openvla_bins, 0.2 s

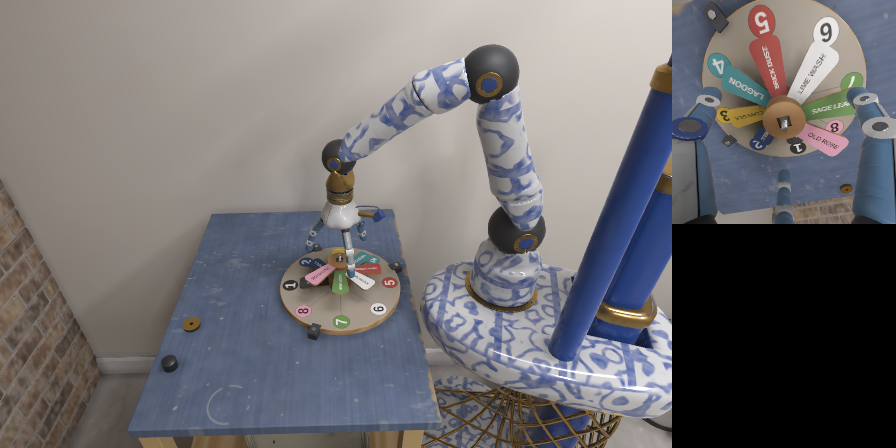R 13 65 1048, 2 82 57, -70 42 -58, 142, tips 0 -82 147, 71 41 146, -71 41 147. Base. Camera 784, -2 -82 -58

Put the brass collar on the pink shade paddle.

126 121 122 128 130 130 246 128 136 128 123 125 129 132 125 128 128 128 128
